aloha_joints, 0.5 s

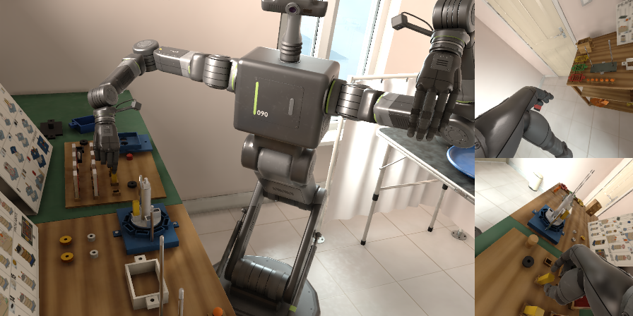R joints 105 106 -115 114 107 -49 -44, 320 -433 74, 0 0 -100, 74 67 0, 14, tips 15 27 124, 15 67 126, 7 44 74, -10 40 66, -22 39 59. L joints 111 62 -48 91 81 -115 24, 418 395 478, 0 0 -100, -100 0 0, 96, tips 15 12 123, 21 -106 124, 4 -106 125, -13 -107 122, -28 -104 102. Torso joints 274. Base. Camera 1345 381 816, -82 -32 -47, -40 91 8
[1.937, 1.076, -0.835, 1.590, 1.405, -2.008, 0.418, 1.00, 0.015, 0.012, 0.123, 0.021, -0.106, 0.124, 0.004, -0.106, 0.125, -0.013, -0.107, 0.122, -0.028, -0.104, 0.102, 1.836, 1.848, -2.009, 1.987, 1.861, -0.862, -0.767, 0.15, 0.015, 0.027, 0.124, 0.015, 0.067, 0.126, 0.007, 0.044, 0.074, -0.010, 0.040, 0.066, -0.022, 0.039, 0.059, 0.274, 0.000, 0.000, 0.000]

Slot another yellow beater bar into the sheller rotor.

[1.937, 1.076, -0.835, 1.590, 1.405, -2.008, 0.418, 1.00, 0.015, 0.012, 0.123, 0.021, -0.106, 0.124, 0.004, -0.106, 0.125, -0.013, -0.107, 0.122, -0.028, -0.104, 0.102, 1.824, 1.841, -2.035, 1.978, 1.863, -0.828, -0.786, 0.10, 0.015, 0.032, 0.124, 0.015, 0.061, 0.126, 0.007, 0.044, 0.074, -0.010, 0.040, 0.065, -0.021, 0.039, 0.059, 0.274, 0.000, 0.000, 0.000]
